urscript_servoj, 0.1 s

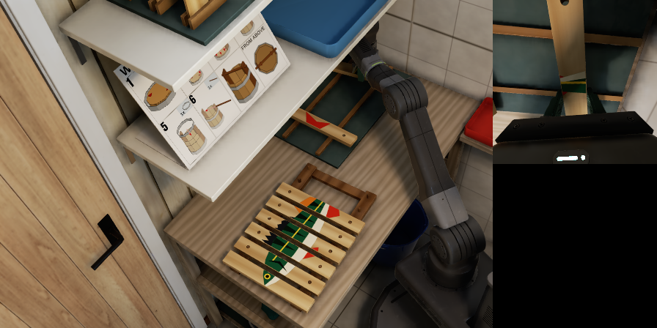R joints 11 56 30 1 94 -40, 738 -182 85, -1 0 -100, 49 -87 -1, 42. Torso joints 297. Base. Camera -420 772 1604, 56 -21 -80, -52 -84 -14
servoj([0.1888, 0.9772, 0.5222, 0.0131, 1.6434, -0.7048])
rq_move(157)
set_torso([0.297])
set_base([0.000, 0.000, 0.0000])

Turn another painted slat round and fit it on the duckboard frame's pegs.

servoj([0.1394, 0.8870, 0.6805, 0.0173, 1.6104, -0.9353])
rq_move(187)
